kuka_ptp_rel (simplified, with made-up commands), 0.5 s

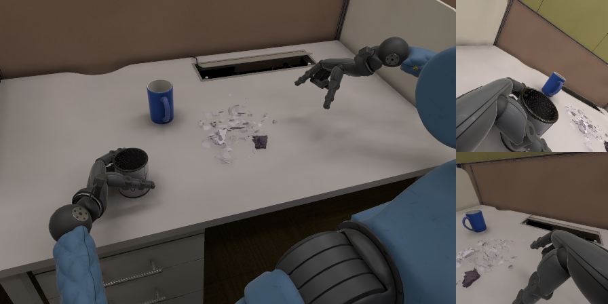R joints 89 46 -69 97 -106 51 -123, 667 -131 867, -4 58 -81, 100 8 0, 70, tips 17 -13 122, 29 103 125, 6 44 75, -13 40 67. L joints 17 56 4 95 107 -41 23, 605 385 814, 26 -89 -38, -96 -28 0, 96, tips 17 13 122, 29 -106 123, 6 -107 125, -18 -107 121. Torso joints 183. Camera -43 479 1449, 66 -34 -67, -41 -91 5

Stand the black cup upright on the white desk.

R: GRIP(69.9)
L: PTP_REL {A1 0.03, A2 -0.08, A3 -0.04, A4 -0.10, A5 0.01, A6 -0.02, A7 -0.12}
L: GRIP(70.1)
L: SET_thumb({thumb_x 0.0, thumb_y -17.1, thumb_z 1.8})
L: SET_index({index_x -1.9, index_y 18.9, index_z 1.6})
L: SET_middle({middle_x 0.0, middle_y 13.4, middle_z 0.1})
L: SET_ring({ring_x 1.6, ring_y 13.3, ring_z 0.0})
